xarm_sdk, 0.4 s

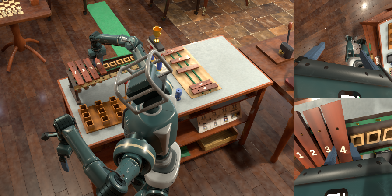R 506 -575 212, 0 0 -100, -76 -65 0, 39. L 292 297 459, 0 0 -100, 0 -100 0, 110. Base. Camera -156 968 1577, 14 -69 -71, -97 -23 2
right.set_servo_cartesian([506.2, -574.8, 212.0, -179.9, 0.0, -49.5])
right.set_gripper_position(304)
left.set_servo_cartesian([292.0, 296.5, 458.9, -180.0, 0.0, -0.1])
left.set_gripper_position(850)
base.move(0.0, 0.0, 0.0)

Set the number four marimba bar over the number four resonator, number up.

right.set_servo_cartesian([506.2, -574.9, 198.2, -179.9, 0.0, -49.5])
right.set_gripper_position(242)
left.set_servo_cartesian([292.0, 296.8, 458.8, -180.0, 0.0, -0.1])
base.move(-0.2, -0.1, 0.0)
